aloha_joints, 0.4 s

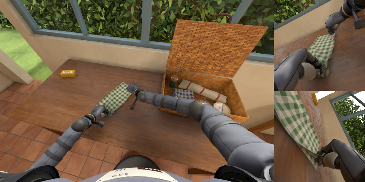R joints 53 12 -90 64 -11 -28 48, 651 35 23, 58 -9 -81, 53 80 29, 0, tips 17 49 124, 23 58 127, 4 45 124, -12 47 122, -28 49 109. L joints -14 35 -17 112 18 -33 30, 445 203 23, 22 -28 -93, -96 9 -25, 0, tips 15 -44 124, 19 -52 126, 4 -47 125, -13 -47 121, -27 -50 110. Torso joints 781. Base. Head 0 52. Camera 125 0 686, 62 0 -79, 0 -100 0
[-0.239, 0.613, -0.304, 1.962, 0.319, -0.583, 0.515, 0.00, 0.015, -0.044, 0.124, 0.019, -0.052, 0.126, 0.004, -0.047, 0.125, -0.013, -0.047, 0.121, -0.027, -0.050, 0.110, 0.917, 0.206, -1.567, 1.119, -0.197, -0.496, 0.837, 0.00, 0.017, 0.049, 0.124, 0.023, 0.058, 0.127, 0.004, 0.045, 0.124, -0.012, 0.047, 0.122, -0.028, 0.049, 0.109, 0.781, 0.000, 0.000, 0.000, 0.001, 0.907]

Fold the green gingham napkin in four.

[-0.239, 0.613, -0.304, 1.961, 0.319, -0.582, 0.515, 0.32, 0.015, -0.022, 0.124, 0.021, -0.071, 0.126, 0.004, -0.071, 0.125, -0.013, -0.068, 0.122, -0.028, -0.073, 0.110, 0.917, 0.206, -1.567, 1.119, -0.197, -0.496, 0.837, 0.32, 0.015, 0.023, 0.124, 0.021, 0.070, 0.125, 0.004, 0.072, 0.126, -0.013, 0.066, 0.122, -0.028, 0.068, 0.110, 0.781, 0.000, 0.000, 0.000, 0.001, 0.907]
